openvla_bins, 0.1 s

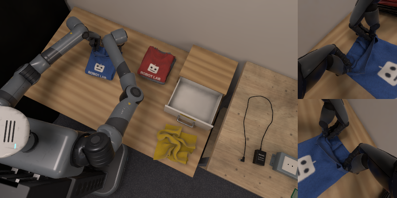R -207 -279 1292, -9 64 76, -20 -76 62, 0, tips 15 41 124, 23 47 124, 6 52 125, -13 48 121. L -333 -316 1304, -11 64 76, -62 56 -56, 0, tips 16 -38 124, 24 -51 125, 6 -50 125, -13 -48 121. Base. Camera 1196, 0 -30 -95

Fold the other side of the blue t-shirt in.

129 127 130 128 128 128 0 128 128 128 128 128 128 128 128 128 128 128 128 129 128 129 128 128 128 0 128 128 128 128 128 128 128 128 128 128 128 128 128 128 128
